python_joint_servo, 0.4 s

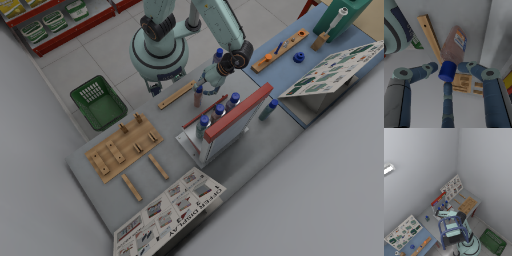R joints -26 7 117 -24 73 63, 294 57 151, -21 -46 -86, 91 -41 0, 42, tips 0 -29 146, 25 15 146, -25 15 146. Torso joints 185. Base. Camera 726 -189 975, -31 15 -94, 41 91 1
arm.servo_j([-0.453, 0.123, 2.035, -0.420, 1.275, 1.108])
arm.gripper.move(0.042)
arm.move_thumb(0.000, -0.029, 0.146)
arm.move_index(0.025, 0.015, 0.146)
arm.move_middle(-0.025, 0.015, 0.146)
torso.move(0.185)
base.move(0.000, 0.000, 0.000)

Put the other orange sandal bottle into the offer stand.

arm.servo_j([-0.448, 0.123, 2.049, -0.425, 1.258, 1.109])
arm.gripper.move(0.040)
arm.move_thumb(0.000, -0.024, 0.147)
arm.move_index(0.020, 0.012, 0.147)
arm.move_middle(-0.021, 0.012, 0.146)
